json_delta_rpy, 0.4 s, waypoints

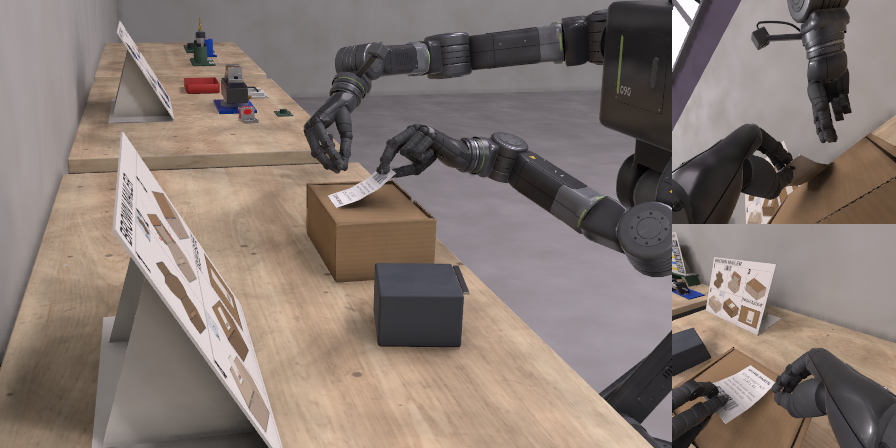R 639 -9 143, -14 54 -83, 97 26 0, 0, tips 15 43 124, 24 51 125, 6 50 125, -10 42 60, -22 40 55. L 575 65 146, 85 20 -49, -50 1 -86, 0, tips 15 -41 123, 25 -50 125, 6 -52 124, -10 -43 56, -22 -42 51. Base. Camera 979 1391 495, -22 -93 -31, -97 23 1

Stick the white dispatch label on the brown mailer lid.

{"right": {"position": {"x": -0.2, "y": 0.1, "z": 0.2}, "rotation": {"roll": -0.1, "pitch": 0.0, "yaw": 0.0}, "thumb": {"thumb_x": 0.4, "thumb_y": 3.6, "thumb_z": -1.2}, "index": {"index_x": -1.2, "index_y": -2.0, "index_z": -0.6}, "middle": {"middle_x": -0.2, "middle_y": -1.1, "middle_z": -0.6}, "ring": {"ring_x": -0.1, "ring_y": 0.1, "ring_z": 0.0}, "little": {"little_x": 0.3, "little_y": 0.0, "little_z": 0.1}}, "left": {"position": {"x": -7.6, "y": -0.3, "z": -15.1}, "rotation": {"roll": -0.6, "pitch": 0.0, "yaw": 1.5}, "thumb": {"thumb_x": 1.4, "thumb_y": -19.1, "thumb_z": -8.1}, "index": {"index_x": -3.2, "index_y": 9.1, "index_z": -4.0}, "middle": {"middle_x": -1.2, "middle_y": 9.2, "middle_z": -4.7}, "ring": {"ring_x": -0.1, "ring_y": -0.3, "ring_z": -0.1}, "little": {"little_x": 0.4, "little_y": 0.0, "little_z": -0.1}}, "base": {"forward": 0.0, "left": -0.1, "turn_left": 0.0}}
